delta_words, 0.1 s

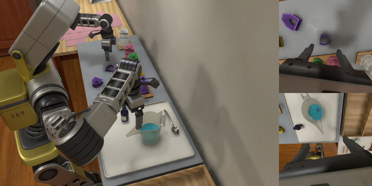R -26 685 594, 0 100 0, 46 0 -89, 110. L -170 841 1181, 0 100 1, 8 -1 100, 75. Base. Camera 1806, 0 70 72, 100 -1 0

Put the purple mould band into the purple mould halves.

R right 0 L right 1 down 3 tipaway 0 B500500500
